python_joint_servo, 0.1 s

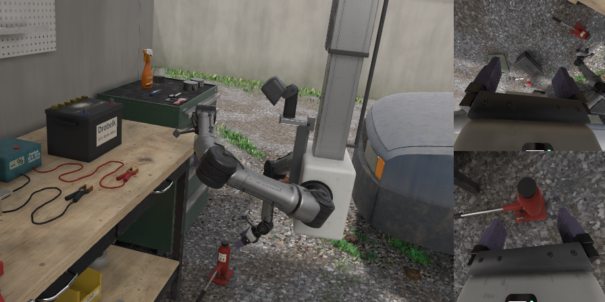R joints 41 57 -133 73 -51 -48 -10, 299 -547 254, 71 -13 -69, -18 -98 0, 94. L joints 114 24 -85 98 114 -101 78, 458 54 930, 0 0 -100, 0 -100 0, 94. Torso joints 24. Base. Camera 218 1566 1514, 9 -94 -33, -99 -13 10
right.servo_j([0.708, 1.002, -2.319, 1.272, -0.892, -0.843, -0.174])
right.gripper.move(0.094)
left.servo_j([1.990, 0.419, -1.483, 1.719, 1.994, -1.760, 1.359])
left.gripper.move(0.094)
torso.move(0.024)
base.move(0.000, 0.000, 0.000)

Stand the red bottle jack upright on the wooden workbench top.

right.servo_j([0.703, 0.989, -2.314, 1.248, -0.893, -0.833, -0.161])
